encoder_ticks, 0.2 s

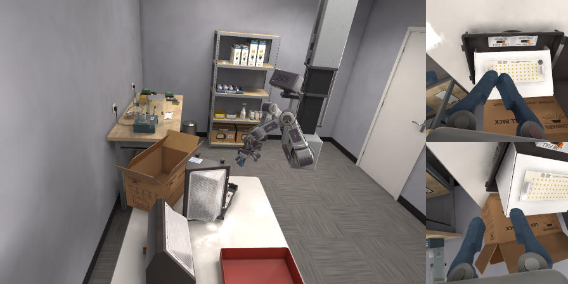R joints 139 -15 35 125 28 26 21, 393 -43 224, 65 15 -75, -22 97 0, 34. L joints 156 -12 15 113 0 -34 -13, 384 119 293, 14 3 -99, 52 85 10, 0. Torso joints 565. Base. Camera 556 1537 1123, 2 -90 -44, -100 -6 8
3630,1882,2448,3468,2362,2340,2291,34,3824,1916,2218,3338,2048,1666,1896,0,565,0,0,2048

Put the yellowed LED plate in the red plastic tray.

3630,1880,2449,3465,2363,2337,2293,34,3824,1917,2216,3338,2047,1666,1894,1,565,8,53,1981
